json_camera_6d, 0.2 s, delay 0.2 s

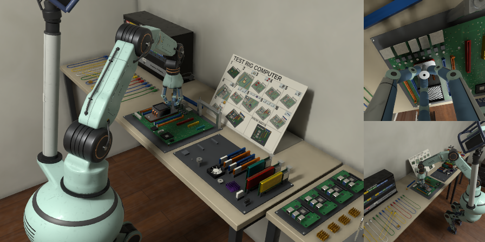R -40 -88 1735, -1 85 52, -19 51 -84, 17, tips 0 -16 146, 14 8 146, -15 8 146. Base. Camera 891, 0 -85 -52
{"arm": {"position": [-0.040, -0.088, 1.735], "rotation": [0.982, 0.107, -0.158, -0.190, 0.513, -0.837], "gripper": 0.017, "thumb": [0.000, -0.016, 0.146], "index": [0.014, 0.008, 0.146], "middle": [-0.015, 0.008, 0.146]}, "base": [0.000, 0.000, 0.000]}

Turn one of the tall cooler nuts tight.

{"arm": {"position": [-0.041, -0.088, 1.735], "rotation": [0.982, 0.106, -0.157, -0.189, 0.513, -0.837], "gripper": 0.024, "thumb": [0.000, -0.019, 0.146], "index": [0.017, 0.010, 0.147], "middle": [-0.017, 0.009, 0.147]}, "base": [0.000, 0.000, 0.000]}
